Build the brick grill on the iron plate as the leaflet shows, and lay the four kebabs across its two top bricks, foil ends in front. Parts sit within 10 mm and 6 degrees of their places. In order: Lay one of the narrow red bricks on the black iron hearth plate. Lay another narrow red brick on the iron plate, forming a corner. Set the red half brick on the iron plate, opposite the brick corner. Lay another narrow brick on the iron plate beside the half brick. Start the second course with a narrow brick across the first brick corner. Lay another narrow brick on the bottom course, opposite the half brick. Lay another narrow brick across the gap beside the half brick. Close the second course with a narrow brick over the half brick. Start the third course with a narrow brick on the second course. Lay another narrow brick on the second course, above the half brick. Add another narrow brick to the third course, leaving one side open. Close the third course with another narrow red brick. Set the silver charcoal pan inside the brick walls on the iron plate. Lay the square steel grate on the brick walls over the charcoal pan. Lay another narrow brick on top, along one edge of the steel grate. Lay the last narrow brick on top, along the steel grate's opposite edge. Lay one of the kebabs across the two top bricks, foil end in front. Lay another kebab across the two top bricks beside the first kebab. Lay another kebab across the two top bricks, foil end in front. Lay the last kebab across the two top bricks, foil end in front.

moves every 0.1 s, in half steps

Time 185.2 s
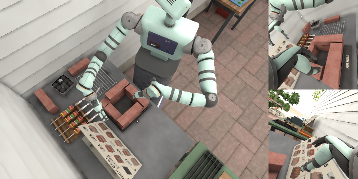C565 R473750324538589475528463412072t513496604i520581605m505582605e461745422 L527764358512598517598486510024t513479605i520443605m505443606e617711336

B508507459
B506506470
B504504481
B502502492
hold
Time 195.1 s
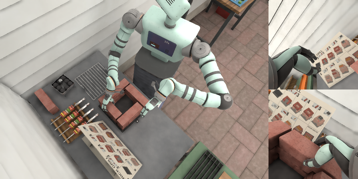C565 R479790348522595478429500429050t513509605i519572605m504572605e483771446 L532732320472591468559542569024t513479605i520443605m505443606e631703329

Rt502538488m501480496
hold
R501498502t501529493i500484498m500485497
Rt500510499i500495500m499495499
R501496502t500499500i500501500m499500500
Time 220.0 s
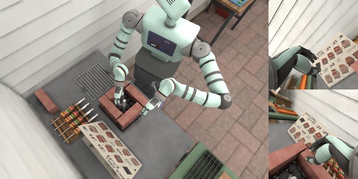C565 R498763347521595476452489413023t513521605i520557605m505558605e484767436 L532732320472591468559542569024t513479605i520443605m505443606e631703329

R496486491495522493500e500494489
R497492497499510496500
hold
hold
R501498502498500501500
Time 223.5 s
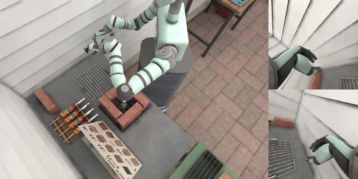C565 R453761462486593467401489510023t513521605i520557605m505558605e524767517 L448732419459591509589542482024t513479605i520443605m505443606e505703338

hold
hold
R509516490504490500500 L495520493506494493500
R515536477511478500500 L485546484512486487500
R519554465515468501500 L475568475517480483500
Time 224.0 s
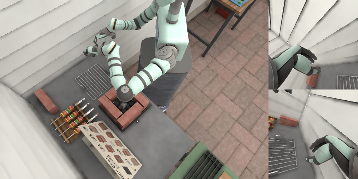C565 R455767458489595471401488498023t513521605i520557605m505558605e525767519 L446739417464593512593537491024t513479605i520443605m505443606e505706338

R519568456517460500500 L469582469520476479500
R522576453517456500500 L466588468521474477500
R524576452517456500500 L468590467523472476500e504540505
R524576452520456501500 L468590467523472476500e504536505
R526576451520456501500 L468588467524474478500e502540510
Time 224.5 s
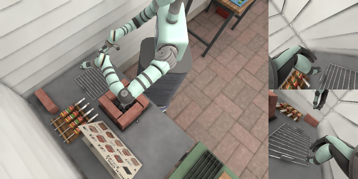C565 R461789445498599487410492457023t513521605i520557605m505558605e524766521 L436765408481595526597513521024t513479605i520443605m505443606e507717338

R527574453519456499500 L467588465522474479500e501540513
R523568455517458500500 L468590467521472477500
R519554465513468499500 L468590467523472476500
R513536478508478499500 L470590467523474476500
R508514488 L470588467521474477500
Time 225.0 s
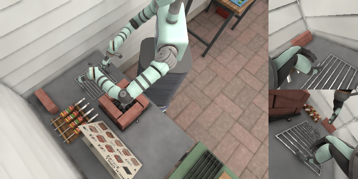C565 R466804436500600500427500432023t513521605i520557605m505558605e520764517 L427791399494590543588484545024t513479605i520443605m505443606e507728343

L471584470520474479500
L478566476516480485500
R501498504 L485542484511486489500
L493518492
hold
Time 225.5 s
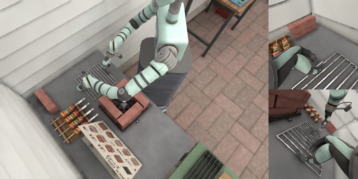C565 R466805436500600500427500432023t513521605i520557605m505558605e520764516 L422805394498585553578469554024t513479605i520443605m505443606e505735350

R503496501 L503496503
hold
R503500501 L501500502
R501520502501498502500 L499520503
R501540502t500502500i500498500m500497500 L501542504t500496500i500503500m500504500
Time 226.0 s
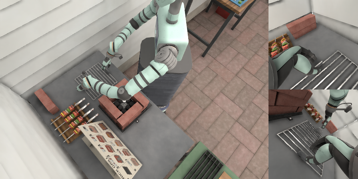C565 R466808436500600500428500431023t513522605i520557605m505558605e520764516 L422808394498585552579469554024t513479605i520443605m505443606e504737352

R501544502t500505500i500495500m500495500 L501544504500498500500t500494500i500505500m500506500
R503536501m500495500 L501536502
R503518501t500505500i500495500m500495500 L503518501500500500500t500495500i500505500m500506500
Rt500505500i500495500m500495500 Lt500495500i500505500m500506500
Rt500505500i500495500m500495500 Lt500495500i500505500m500506500
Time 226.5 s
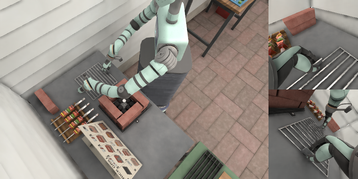C565 R466815436500600500428500431009t513528605i520550605m505550606e522765515 L422815394498585553578469554008t513471605i520450606m505452606e504741356

Rt500505500i500495500m500494500 Lt500495500i500506500m500506500
Rt500505500i500495500m500494500 Lt500495500i500506500m500501499
Rt500505500i500495500m500494500 Lt500495500i500506500
Rt500503500i500495500m500499499 Lt500492497i499504498m500506497
Rt501514494i498494497m499493495 Lt502479490i497510495m499513494
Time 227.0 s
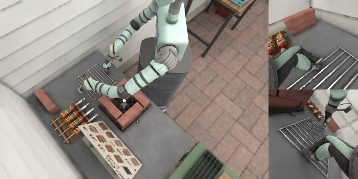C565 R466815436499600500428500431001t513532605i520545606m505546606e522765515 L422815394498585553578469554001t513468605i520454606m505454605e504741356

Rt503526486i497488493m499487491 L503498503t504468481i496516491m499518491
Rt505535478i496484490m498483489 Lt505465479i496517491m498518490
hold
Rt505533480i496484492 Li498515492
Lt505466479
Rm498484491
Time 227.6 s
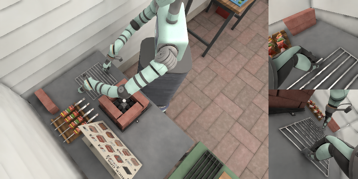C565 R466815436500600500428500431000t513534604i520545605m506544605e522766515 L422815394497585552578469554000t513467604i520456605m506455605e504741356

hold
hold
hold
L504494505
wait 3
R503472501 L505472502e496482489
R503446501 L505446502
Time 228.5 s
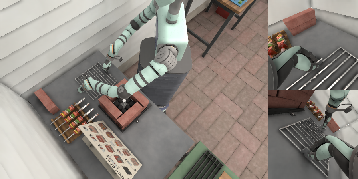C565 R466813436500600500428500431000t513534604i520544605m505544605e522765515 L422814394497585552578470555000t513467604i520456605m506454606e504739355

R501428502 L503424501
R503418501 L504412500
R503414501 L504410500
R501414502e469476503 L503412501
R501414502 L501412502
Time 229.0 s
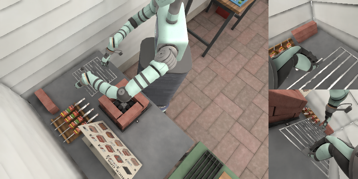C565 R466792436499600500428499431000t513534604i520544605m505544605e517761517 L422792394497585552578470555000t513467604i520456605m506455606e504729346

R501414502 L501412502
R501412502 L503412501
R503412501 L504412500
R503412503 L503412501e495454491
R503414503 L503414501e493454494
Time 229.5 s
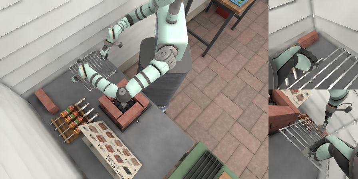C565 R466770436499600500428499431000t513534604i520545605m505544605e509754516 L422770394497585552578470555000t513467604i520456605m506455606e504717342

R503416503 L503414501e494458496
R503418501 L503416501e495462498
R501430502 L502428499e496468500
R501446504 L502448499e496478501
R503470503 L503470501i496514493m498518489
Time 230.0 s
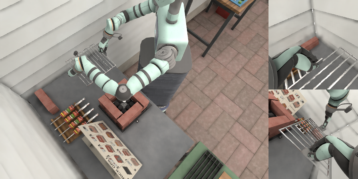C565 R466751436499600500428500431000t513534604i520545605m505544605e501744514 L422751394497585552578470554000t513467604i520456605m506455606e503707340

hold
hold
hold
B500500502
B499499507
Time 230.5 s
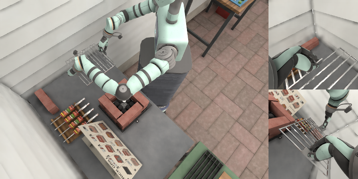C565 R466750436500600500428500431000t513534604i520545605m505544605e500743514 L422750393497585552578469555000t513468604i522457604m505455605e504707340

B498497514
R505494502 B498495522
B498494530
B497493537
B496492544
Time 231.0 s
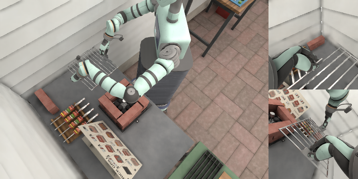C565 R469750428500600500435500424000t513534604i520545605m505544605e496743509 L429750382492585552572469562000t513468604i522457604m505455605e515707336

B495490550
B495489556
B494488561
B494487566
B494487570
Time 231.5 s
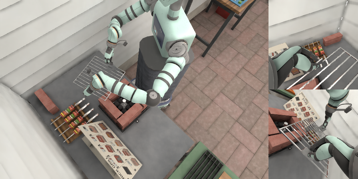C565 R479750412499600500453500412000t513534604i520545605m505544605e487743497 L450750358481585549557470576000t513468604i522457604m505455605e545707332

L501494502 B494486574
B494485577
B493484580
Lt506465479i494514493m499517490 B493484581
B493484581
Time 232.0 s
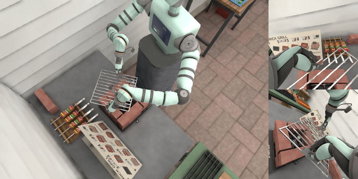C565 R496750394500600500481500402000t513534604i520545605m505544605e480743477 L485750334467585541532469590000t513467604i522456605m505455605e583707338

B493484582
B493484581
B493484579
B494485577
B494486575
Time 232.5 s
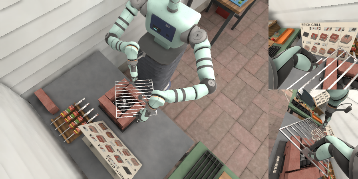C565 R520750382500600500512500401000t513534604i520545605m505544605e478743456 L528750321456585529503470595000t513467604i519456605m505455606e619707355

B494486571
B494487567
B495488562
B495489557
B495490551
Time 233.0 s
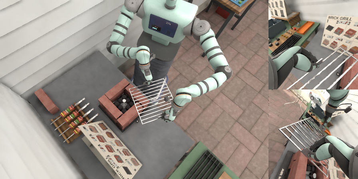C565 R542750378500600500537500407000t513534604i520545605m505544605e482743439 L564750321451585517479470593000t513467604i519456605m505455606e644707376

B496491544
B497493538
B497494531
B497495524
B498497516
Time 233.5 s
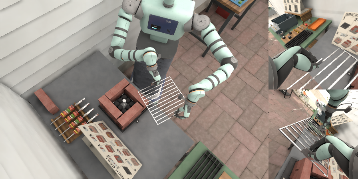C565 R553750378500600500549500413000t513534604i520545605m505544605e486743430 L583750325449585510467469589000t513467604i519456605m505455606e655707390

B500499508
hold
Lt505465479i498514493
hold
hold
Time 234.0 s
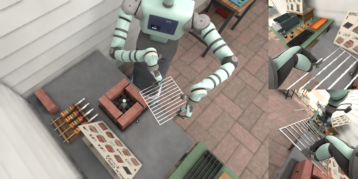C565 R554750378500600500550500414000t513534604i520545605m505544605e487743429 L585750325449585509465469589000t513467604i517456605m505455606e656707392

hold
hold
hold
hold
R472504505500498500500 L477502507500498500500
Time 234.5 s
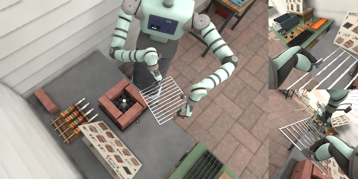C565 R554750378500600500551500414000t513534604i520545605m505545605e487743429 L585750325449585509465470589000t513467604i517456604m505455606e656707392

R443512507500494500500 L454510514500494500500
R420518509500492500500 L434514517500494500500
R409522509500492500500 L424520519500492500500
R407524508500492500500e447524553 L424522519501492502500t504465478
R409524509500492500500e454522554 L426522520503492501500
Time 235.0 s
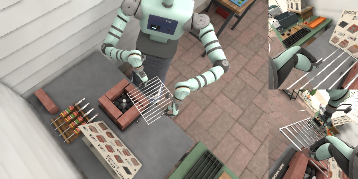C565 R531757379500600499557499418000t513534604i520545605m505545605e472748441 L565757329449586505459470586000t512467604i517456604m505455606e644711387

R411524509501492502500e454514552 L426520520503492501500
R410524507501492502500e457510551 L426520520501492502500
R409524507500492500500 L426522520501492502500
R409524507500492500500 L426522520500492500500
R410524507501492502500 L426522520500492500500
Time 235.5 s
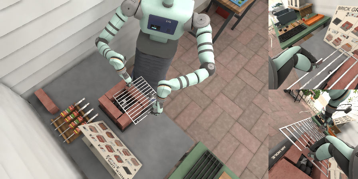C565 R506765380500600499563499423000t513534604i520545605m505545605e461751455 L544765333449586501451471582000t512467604i517456604m505455606e625715384

R410524507501492502500e478502537 L426522520501492502500
R412522506501492502500e483504532 L428520519501492502500
R417522506501492502500 L430520519501492502500
R431518505501494502500 L442516516501494502500
R450510504500496500500 L459510511501496502500
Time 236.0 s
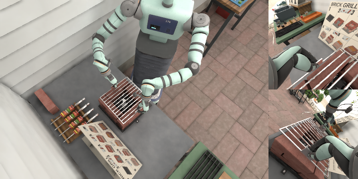C565 R483772381500600500569500428000t513534604i520545605m505544605e455751464 L525772337449586497445471578000t512467604i517456604m505455606e604719387

R475502503 L482502509
L500496504
hold
Rt504532481
hold
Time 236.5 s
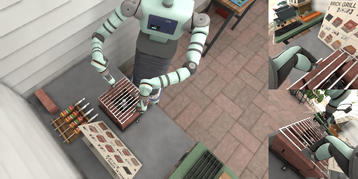C565 R481772381500600500569500428000t513534604i520545605m505544605e454751465 L524772337449586497445470578000t512467604i517456604m505455606e601719388

R501496502
R501504502 L503502503
R503520501500498500500 L505518502501500502500
R504526500 L505524502
R503522501 L506520504
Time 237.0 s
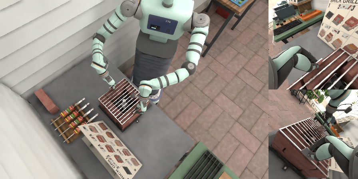C565 R481777381500600500570500429000t513534604i520545605m505544605e455752465 L524777337449586496445470578000t512467604i517456604m505455606e600721389

R503512501 L504512505501500502500
R503502503 L503502503
Lt504466479i500513494m498518489
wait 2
Rt501518492i498491496m499491495 L503502501t501481492i500507497m499509495
Rt499500500i500499500m500499500 Lt499500500i500499500m499500500
R502500499t500499500i500501500m500501500 L501500502t500501500m500499500
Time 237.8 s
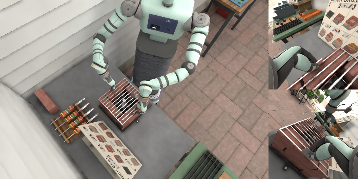C565 R481778381500600499570499428000t512533604i520545605m504545605e456753465 L524778337449586496444470578000t512469604i517456604m505455605e600722389

Rt500499500i500502500m500502500 L501498502t500501500i499498500m500498500
R501494502t500499500i500503500m500502500 L501494502t500501499i499498500m500497500
R503486503t500499500i500503500m500503500 L503486503t500502499i499497500m500497500
R503468503t500492500i500508500m501508500 L503466503t500508500i501490501m500490500
R504448500t501496500i500502500m501503500e490482487 L507446502t500509500i501489500m500490500
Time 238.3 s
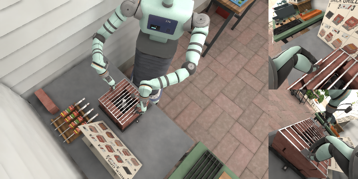C565 R481775381500600500570499428007t512530605i520549605m505549605e455752465 L523775337448586497445470578009t512472604i516451605m505450605e601721389

R505430492496502501500t501493500i500507500m501507500e491476476 L518438502499502498500t500507501i502492501e518464486
R510422475491506504500t500490500i500510500m500510500 L532442500500506494500i503496500
R517434450483514506500t500486500i500516500m500515500 L561462498499512487500
R525448430476520509500t500482500i500518500m500518500 L585486497497518482500
R528456423474522510500t500481500i500519500m500518500 L597500497497520480500
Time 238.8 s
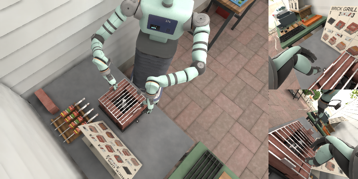C565 R484758370495599488563494422039t513514605i520566605m505565605e456746456 L536764337456590499449476583024t512479605i519443605m505442605e613714385

R527460425474522510500t500483500i500516500m500516500 L602506497498520477500
R520468441477518507500m500511500 L603506499498520477500
R513478463482512505500 L601506500498520477500
R506488483491506504500 L599504500498520477500
L598504499498520477500
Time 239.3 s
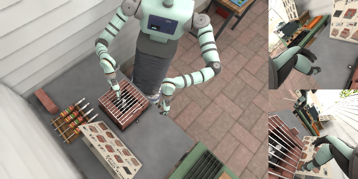C565 R488751355487595473552483416071t513497605i520581605m505582605e462746448 L564767336476597503462488592024t512479605i520443605m505442605e635712385

L598504499498520477500
L594504498498520477500e562486517
L573502500498516484500e546486514
L549502500498510490500
L526500501500504494500
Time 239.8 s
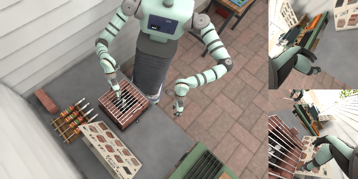C565 R488751355487595473552483416072t513497605i520581605m505582605e462746448 L587768335493600503476496597024t512479605i520443605m505442605e651709389

hold
hold
hold
hold
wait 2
L503498501
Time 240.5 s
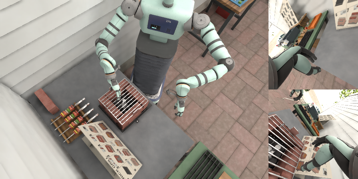C565 R488751355487595473552483416072t513497605i520581605m505582605e462746448 L588768335494600503477496597024t512479605i520443605m505442605e651709390

hold
hold
hold
B504498499
B515492498
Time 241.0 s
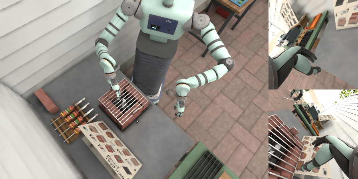C565 R488751355487595472552483416072t513497605i520581605m505582605e461746448 L587768335494600503477496597024t512479605i520443605m505442605e651709389

B528484496
L488502492 B537479494
B539478493
B533482494
B520489497
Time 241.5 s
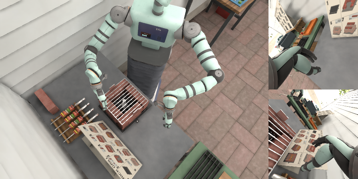C565 R468753338487596474550484415072t513497605i520581605m505582605e446746435 L567770316495600504479495598024t512479605i520443605m505442605e634709373

hold
hold
hold
hold
hold
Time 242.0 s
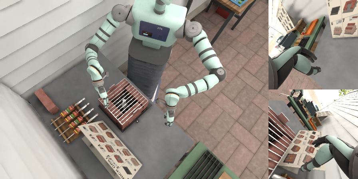C565 R471751342486595473550483415072t513497605i520581605m505582605e445746435 L570768319494600503479496598024t512479605i520443605m505442605e633709372

hold
hold
hold
hold
hold
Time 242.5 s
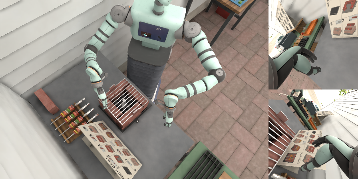C565 R470751341486595473550483415072t513497605i520581605m505582605e445746435 L569768319494600503479496598024t512479605i520443605m505442605e633709371

R498498501
L494496502
Re501504491 Le499506496
R498496505e499508487 Le500510496
R500494504e496510484 Le500512496
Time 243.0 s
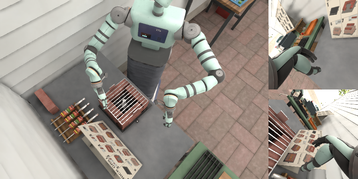C565 R469751341486595473550483415072t513497605i520581605m505582605e444747434 L568768318494600503479496598024t512479605i520443605m505442605e633710371

Re496508484 L501494502e500512496
Re495512482 Le500516494
Re495514481 Le502516493
Re493516477 Le502518493
R499494503e491516478 L499492503e503518490
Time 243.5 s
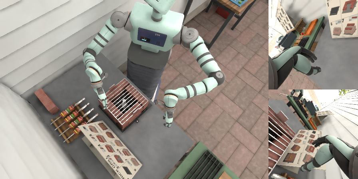C565 R469751341486595473550483415072t513497605i520581605m505582605e442751431 L568769318494600503479496598024t512479605i520443605m505442605e635713370

Re491516476 Le503522490
Re491518476 Le503522490
Re490518474 Le500522489
Re490518474 Le500524489
Re490516474 L497494503e500524489
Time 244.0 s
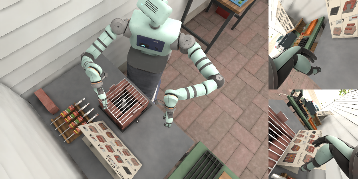C565 R469751341486595473550483415072t513497605i520581605m505582605e438756425 L568768318494600503479496598024t512479605i520443605m505442605e636719368

Re490514474 Le500522489
R500496504e490516474 Le500524489
Re490516474 Le500526489
Re490514474 Le500526489
Re490514474 Le498526488
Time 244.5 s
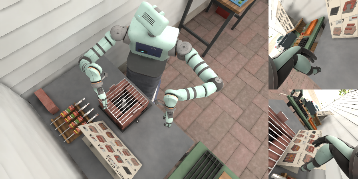C565 R470751341486595473550483415072t513497605i520581605m505582605e434760419 L568768318494600503479496598024t512479605i520443605m505442605e637724365

Re492514473 Le498526488
Re492514473 Le498526488
R499498503e492514473 L499498503e498528488
Re492514473 Le497530486
Re495512476 Le496526489
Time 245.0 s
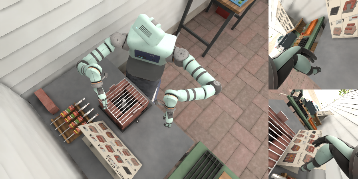C565 R470751341486595473550483415072t513497605i520581605m505582605e430763413 L568769318494600503479496598024t512479605i520443605m505442605e638731363

R500498504e497510482 Le496520491
R498498505e499508487 L498496505
Re502510489 L498500505
R499500503
hold
